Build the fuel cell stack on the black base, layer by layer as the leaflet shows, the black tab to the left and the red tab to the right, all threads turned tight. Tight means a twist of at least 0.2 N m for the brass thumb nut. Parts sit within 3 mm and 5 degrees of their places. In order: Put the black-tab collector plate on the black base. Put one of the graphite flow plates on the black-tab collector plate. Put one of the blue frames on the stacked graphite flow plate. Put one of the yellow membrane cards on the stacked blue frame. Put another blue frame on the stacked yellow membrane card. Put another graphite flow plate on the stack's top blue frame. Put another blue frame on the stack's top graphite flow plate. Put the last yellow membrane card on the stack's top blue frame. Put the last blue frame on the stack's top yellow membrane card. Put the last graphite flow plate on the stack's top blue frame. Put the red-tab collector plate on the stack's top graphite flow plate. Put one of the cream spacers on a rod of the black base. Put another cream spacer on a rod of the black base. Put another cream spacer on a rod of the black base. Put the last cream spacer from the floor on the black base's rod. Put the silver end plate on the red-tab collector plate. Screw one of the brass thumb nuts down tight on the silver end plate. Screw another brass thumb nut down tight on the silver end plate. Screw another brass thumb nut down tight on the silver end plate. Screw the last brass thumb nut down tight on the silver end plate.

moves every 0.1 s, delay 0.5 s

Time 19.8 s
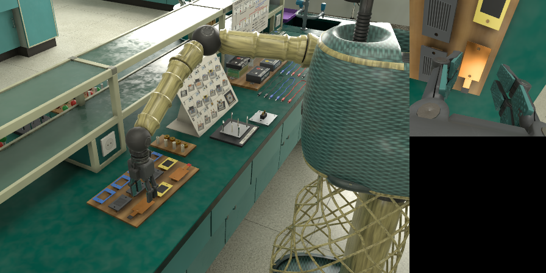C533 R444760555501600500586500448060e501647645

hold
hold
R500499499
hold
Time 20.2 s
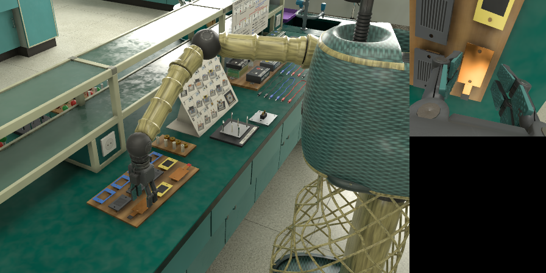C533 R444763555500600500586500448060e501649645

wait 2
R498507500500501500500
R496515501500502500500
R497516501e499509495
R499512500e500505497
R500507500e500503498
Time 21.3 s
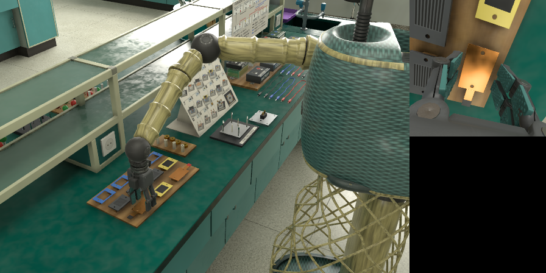C533 R443769555500600500585500447060e501652643

hold
hold
hold
R500500500500500500495
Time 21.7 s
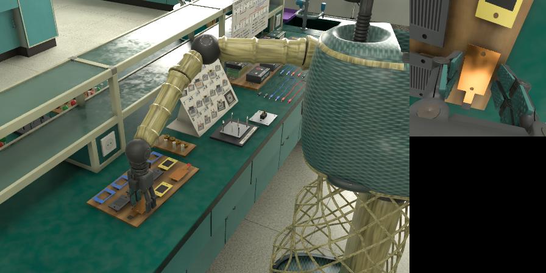C533 R443770555500600500585500447060e501653642

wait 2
R500486500
R501472501
R506460508
R513457517
R520464529
R527477538
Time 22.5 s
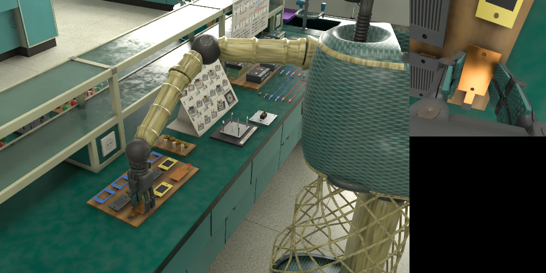C533 R443770555500600500585500447050e501654642

R530489543500499499500
R531495545
R531498545
R532500546
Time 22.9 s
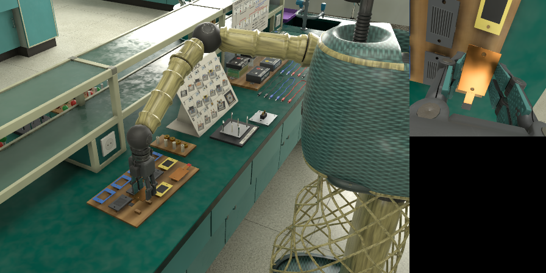C533 R445755558499600500585501447050e502642649

R532501546
R532500545500499499500
R531500546
R531501545
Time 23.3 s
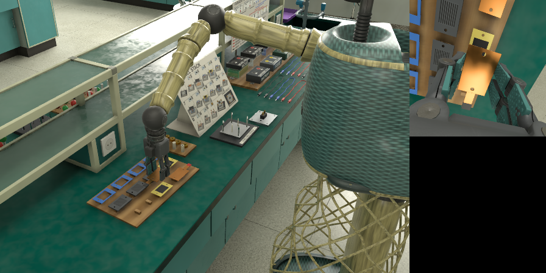C533 R458748576499600500585501448050e508631669

R532501546
R532500545
R532500545
R531500545501499499500
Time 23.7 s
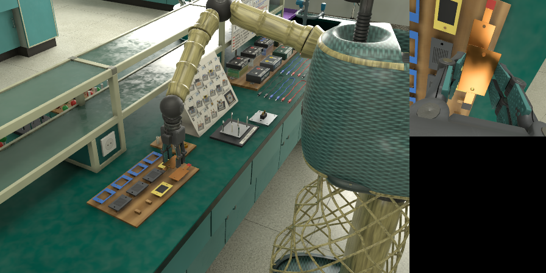C533 R472748597499600500585501448050e516625688

R531500545
R531500545
R532501545
R532500545500499500500
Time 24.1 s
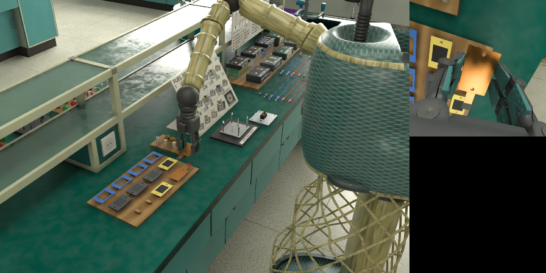C533 R485748617500600499586500448050e528621706

R531500545
R531500545
R532500545
R531500545
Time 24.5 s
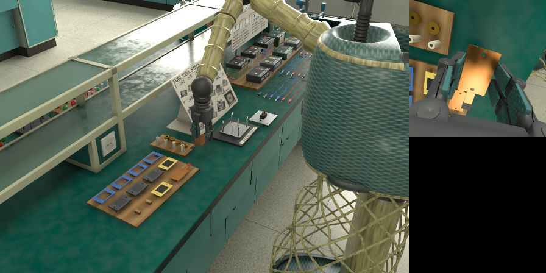C533 R499748637500600500586500449050e543618723

R531500545501499499500
R531500545e561512529
R531501545e565517527
R530504543e562520522
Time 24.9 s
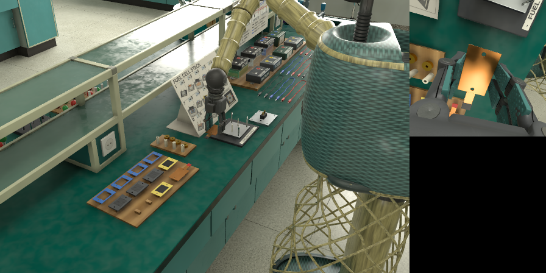C533 R513748657499600499586500450050e564619740

R523509531
R513512519
R504509509
hold
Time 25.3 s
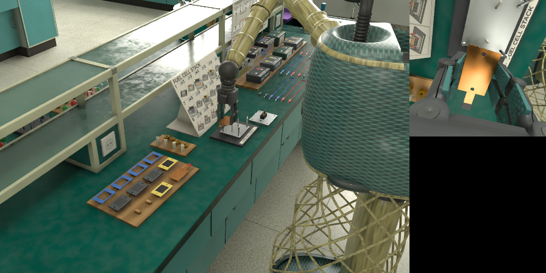C533 R527748677499600499587500451050e590622754

hold
R501499499
R500500499
R498501498500499500500
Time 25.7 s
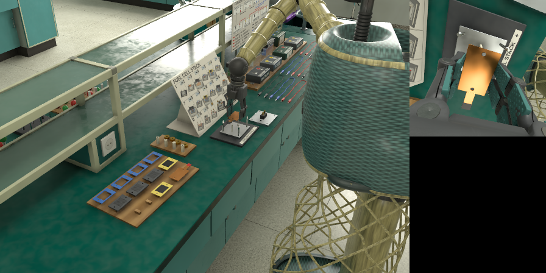C533 R536752691500600499587500451050e611630762

R496501496
hold
hold
hold
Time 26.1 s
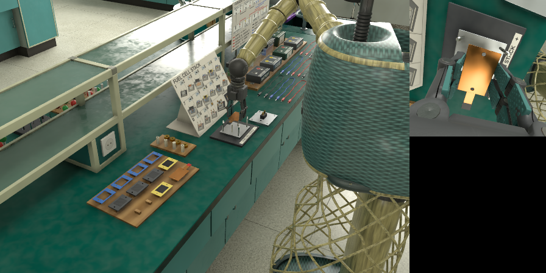C533 R537752692500600500587500451050e611630762

R500504499
R500509499
R500510499
R500509499
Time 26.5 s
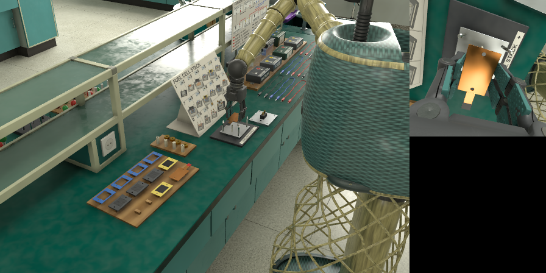C533 R536753691500600500587500451050e608630761

R500509500
R500509500
R500507499
R500504499
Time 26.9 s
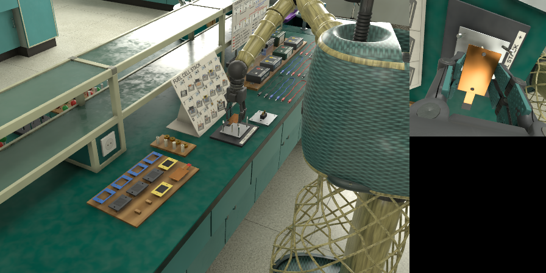C533 R536755691500600500587500451050e607630761

R500502500
hold
hold
R500506499
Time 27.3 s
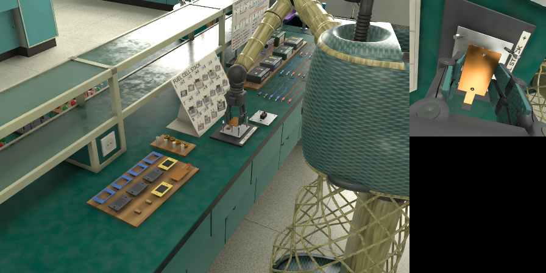C533 R536759691500600500587500451050e604631760

R500513499
R500516500
R500514500
R501509499
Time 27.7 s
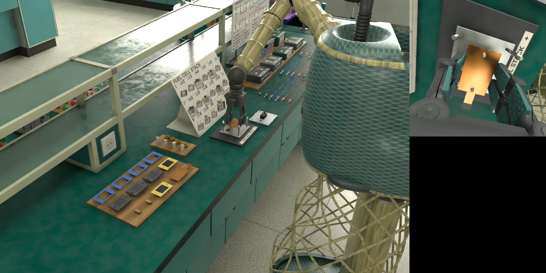C533 R536761691500600500587500451050e603632760

R500503499500500500510
hold
R500500500
hold
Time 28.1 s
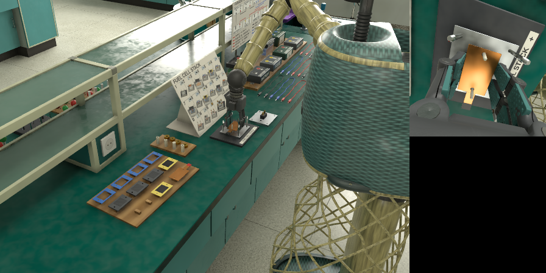C533 R536766691500600500587500451050e600633760

hold
hold
R500487499e510498502
R500472499e519494503
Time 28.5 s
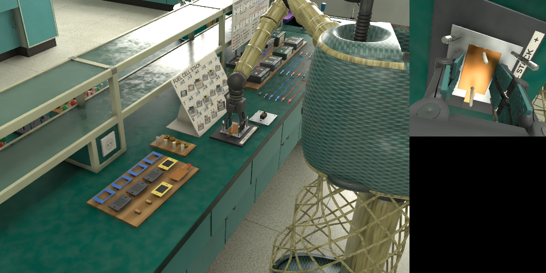C533 R536768691500600500587500451060e598634760

R499460498
R496456493
R482467481
R468483468
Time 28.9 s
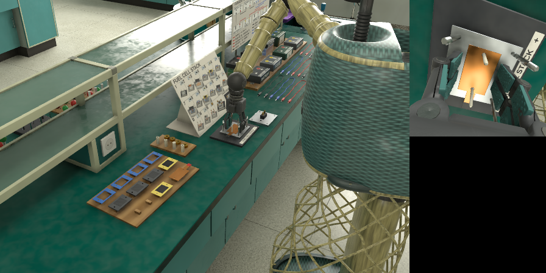C533 R536768691500600500587500451060e598634760

R462495462
R462499461500501500500e439488474
R463499461e443493473
R463499462
